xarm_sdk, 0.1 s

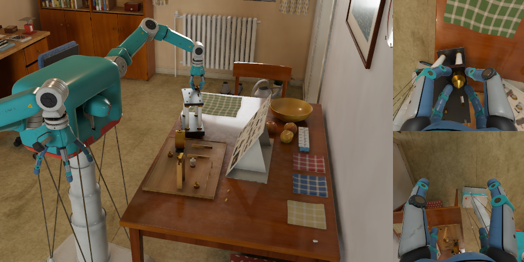R 360 -483 1209, -1 0 -100, -76 65 1, 126, tips 0 -73 123, 72 0 123, 0 72 123, -72 0 123. L 260 733 970, -1 -1 -100, 41 91 -1, 37, tips 0 25 123, 26 0 123, 0 -25 123, -26 0 123. Base. Camera 1064 -1227 1847, -33 81 -48, 92 39 2
right.set_servo_cartesian([359.5, -482.7, 1208.9, 179.6, -0.2, -130.3])
right.set_gripper_position(850)
right.move_thumb(0.0, -72.6, 123.2)
right.move_index(72.4, 0.0, 123.3)
right.move_middle(0.0, 72.4, 123.3)
right.move_ring(-72.4, 0.0, 123.3)
left.set_servo_cartesian([259.9, 733.2, 969.6, -179.6, -0.2, 156.0])
left.set_gripper_position(251)
left.move_thumb(0.0, 25.1, 123.1)
left.move_index(25.8, 0.0, 122.9)
left.move_middle(0.0, -25.5, 122.9)
left.move_ring(-25.6, 0.0, 122.8)
base.move(0.0, 0.0, 0.0)

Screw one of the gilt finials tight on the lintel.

right.set_servo_cartesian([359.6, -482.5, 1208.9, 179.6, -0.2, -130.3])
left.set_servo_cartesian([259.5, 732.9, 969.4, -180.0, -0.5, 185.0])
left.set_gripper_position(250)
left.move_thumb(0.0, 25.4, 123.2)
left.move_index(26.0, 0.0, 122.9)
left.move_middle(0.0, -24.9, 122.9)
left.move_ring(-25.8, 0.0, 122.7)
